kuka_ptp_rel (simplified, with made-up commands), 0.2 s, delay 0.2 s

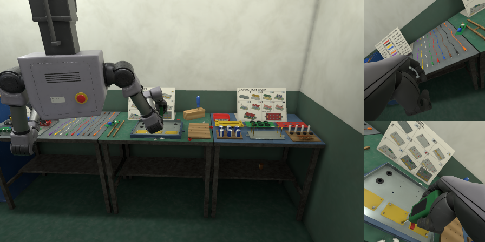R joints 11 23 99 10 -75 22, 536 -430 965, 0 0 -100, 95 -33 1, 35, tips 9 20 124, 22 68 125, 5 72 125, -13 71 121, -32 65 109. L joints 3 12 124 10 -90 7, 460 310 1007, 0 0 -100, -100 0 0, 9, tips 15 -30 108, 22 -63 110, 5 -44 74, -11 -40 66, -27 -38 59. Torso joints 552. Base. Camera -1051 -267 1599, 90 -19 -40, -21 -98 -1

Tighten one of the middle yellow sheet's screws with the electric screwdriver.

R: PTP_REL {A1 -0.59, A2 2.71, A3 0.75, A4 7.07, A5 1.41, A6 -6.65}
R: GRIP(20.5)
L: PTP_REL {A1 0.04, A2 0.24, A3 -0.04, A4 0.16, A5 0.03, A6 0.10}
L: GRIP(8.7)
